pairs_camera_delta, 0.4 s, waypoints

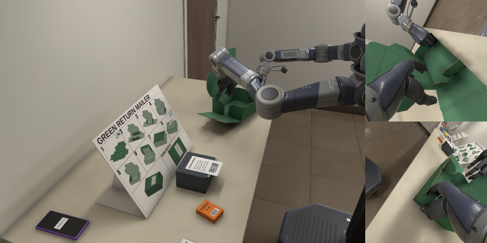R 383 -102 1546, -7 84 54, -46 46 -76, 3, tips 17 35 123, 22 54 122, 4 52 120, -11 46 60, -22 42 51. L 186 -120 1371, -21 79 57, -62 34 -71, 79, tips 15 -1 124, 24 -94 125, 6 -96 125, -10 -40 66, -21 -39 60. Base. Camera 742, -2 -86 -51

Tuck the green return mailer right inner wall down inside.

R: position x=+0 y=+5 z=+2 rotation rx=-0.4 ry=+0.1 rz=-0.1 grip=-3 thumb thumb_x=-3 thumb_y=+33 thumb_z=-17 index index_x=+0 index_y=-8 index_z=-3 middle middle_x=+0 middle_y=-8 middle_z=-4 ring ring_x=+0 ring_y=-1 ring_z=+0 little little_x=+0 little_y=+0 little_z=+0 | L: position x=-3 y=+41 z=+26 rotation rx=-1.8 ry=+0.2 rz=+1.5 grip=-35 thumb thumb_x=+0 thumb_y=-19 thumb_z=+0 index index_x=+0 index_y=+19 index_z=+0 middle middle_x=+0 middle_y=+19 middle_z=+0 ring ring_x=+0 ring_y=+0 ring_z=+0 little little_x=+0 little_y=+0 little_z=+0 | base forward=+0 left=+0 turn_left=+0.0
